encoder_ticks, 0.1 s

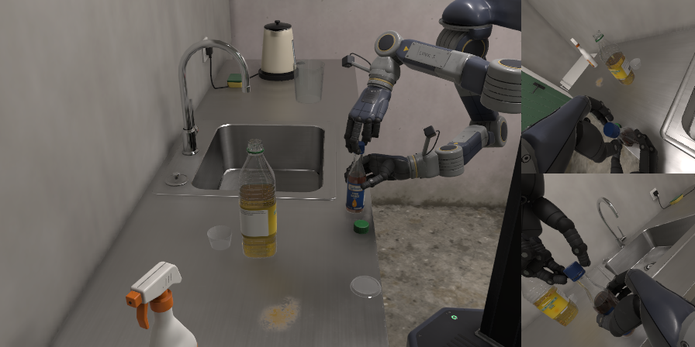R joints 25 -24 -42 111 -92 -55 159, 445 -220 85, 97 -4 -25, -3 -100 5, 38, tips 15 21 124, 21 74 126, 5 74 125, -12 73 122, -27 69 109. L joints -33 94 -89 56 57 -101 101, 444 -221 184, 1 -1 -100, -96 -28 0, 34, tips 15 -22 124, 24 -72 125, 6 -71 126, -10 -40 66, -22 -39 59. Torso joints 645. Camera 1326 551 729, -53 -70 -47, -79 62 -4
2328,1776,1573,3307,999,1422,3856,38,15,21,124,21,74,126,5,74,125,-12,73,122,-27,69,109,1675,3120,1031,2686,2691,900,3194,34,15,-22,124,24,-72,125,6,-71,126,-10,-40,66,-22,-39,59,645

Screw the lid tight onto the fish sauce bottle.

2328,1774,1575,3303,1000,1423,3857,23,13,61,108,21,50,118,4,60,122,-12,66,120,-27,69,109,1674,3120,1031,2684,2692,900,3191,17,15,-33,125,24,-60,125,6,-58,126,-10,-40,66,-22,-39,59,644
